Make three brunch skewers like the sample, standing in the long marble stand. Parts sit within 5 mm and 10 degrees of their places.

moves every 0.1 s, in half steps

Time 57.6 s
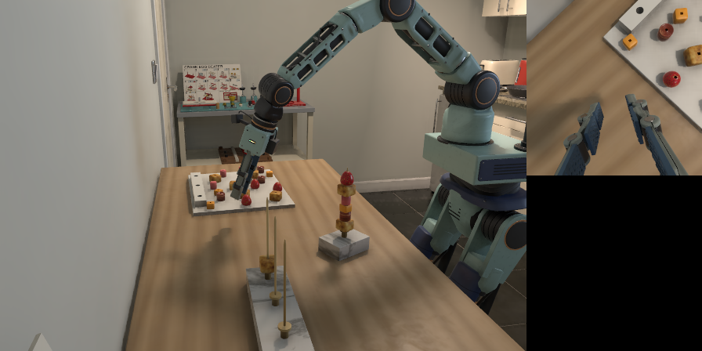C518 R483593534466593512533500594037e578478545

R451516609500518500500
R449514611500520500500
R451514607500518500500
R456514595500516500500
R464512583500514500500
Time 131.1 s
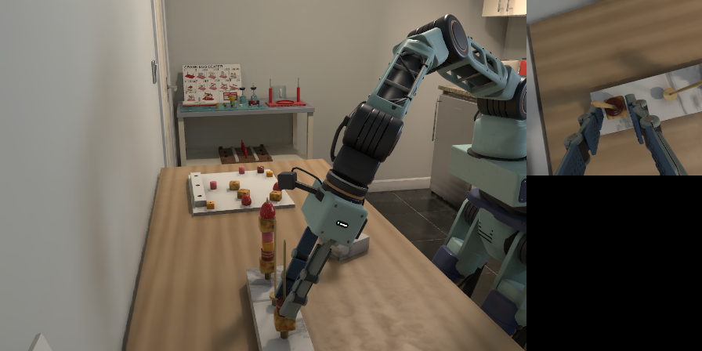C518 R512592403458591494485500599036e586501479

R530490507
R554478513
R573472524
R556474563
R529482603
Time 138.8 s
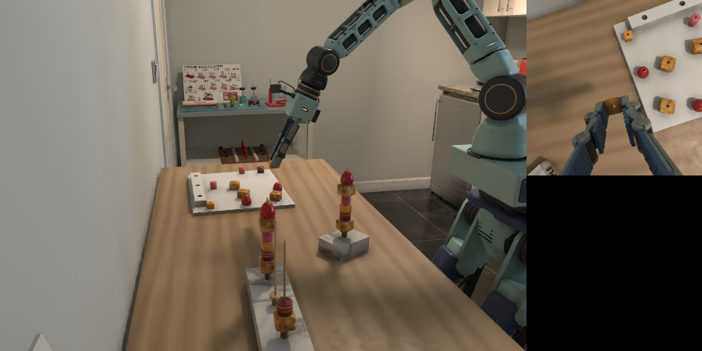C518 R508575541457590495487500599022e608462565

R505472382500498498500e492482442
R505472382e493488446
R503470380e492488444
R503470380e490490444
R503470380e489494446
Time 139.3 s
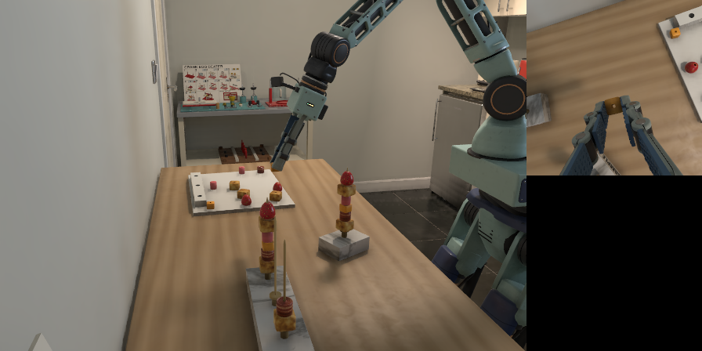C518 R509566508458591495487500599022e606458548

R505472382e487500448
R505474382498498500500
R505474380
R503474380
R503476382
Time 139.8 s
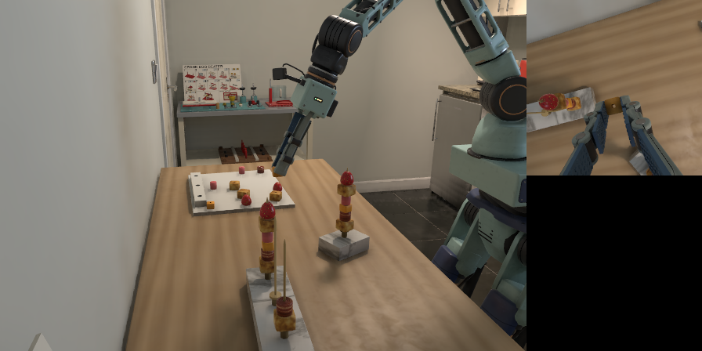C518 R510559475459591494486500599022e601459533

R503480380e472522443
R505484378e468528441
R505488376e468532435
R503490378e472536429
R503492380500498502500e476542423
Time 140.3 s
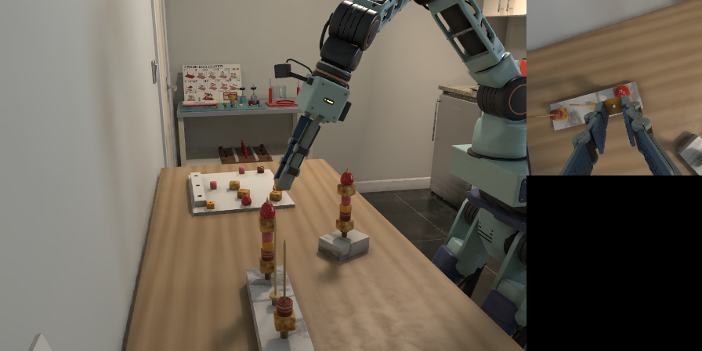C518 R511555442459591494486500599022e592467516

R503494378e478548419
R505496376e482556412
R505500378e489564406
R503500392e496564412
R502498410
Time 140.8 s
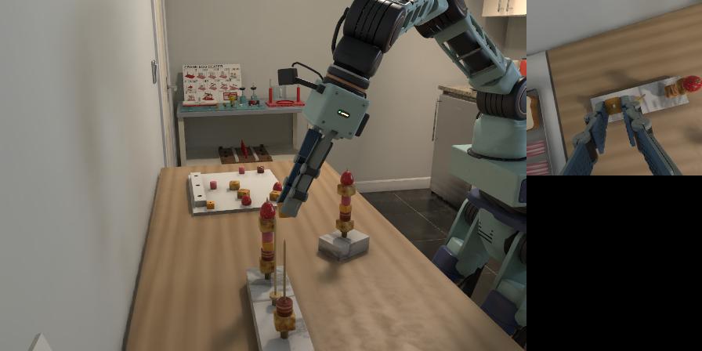C518 R513555410459591494486500599022e588484491

R500498436
R499500462
R500498482
hold
hold
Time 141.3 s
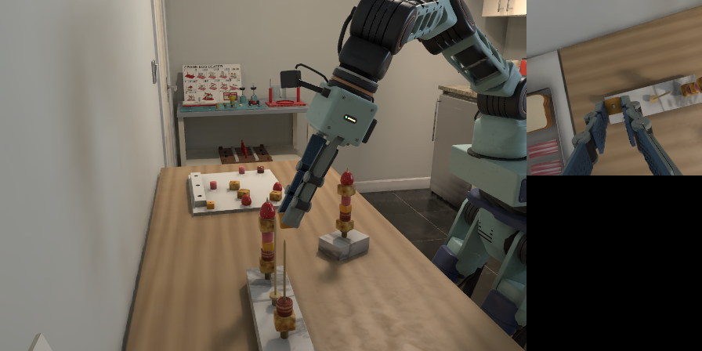C518 R513555403458591494485500599022e589492482

hold
hold
R500510500
R500522502
R498530502
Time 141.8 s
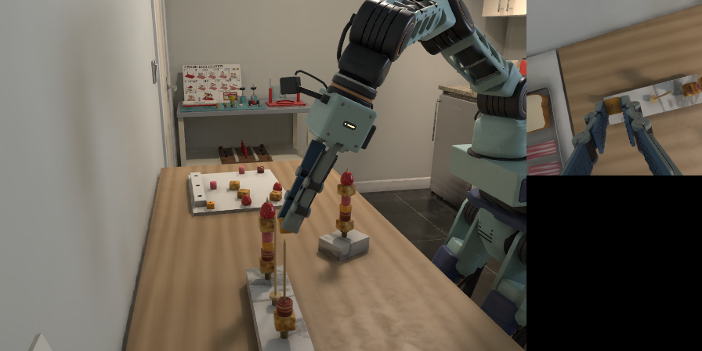C518 R513558403458591494485500599022e589492482

R500532500
R500536500
R502548500
R500566500
R500584500
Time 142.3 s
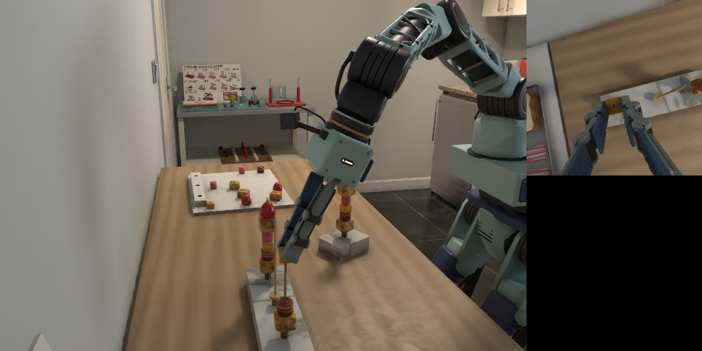C518 R513572403458591494485500599022e587494482

R500584500
R502572500e486526498
R502550500
R500530500500500500511
R500512500
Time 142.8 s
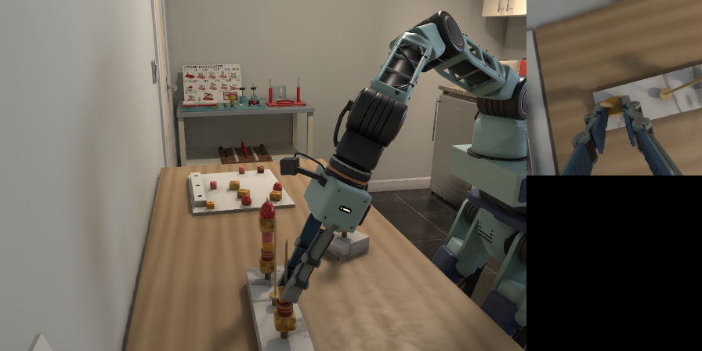C518 R513586403458591494485500599026e585500481

hold
hold
hold
hold
R512496502
R528490505
